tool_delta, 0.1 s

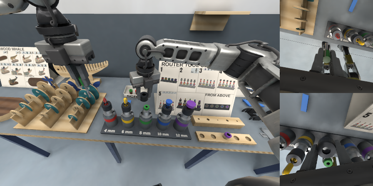R 19 295 317, -1 100 0, 95 1 32, 39. L -187 175 254, 0 100 0, 100 0 -6, 15. Base. Camera 462, 0 66 75, 100 0 0

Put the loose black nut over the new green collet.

R490499494500500481490 L500500500500500500485 B500500500
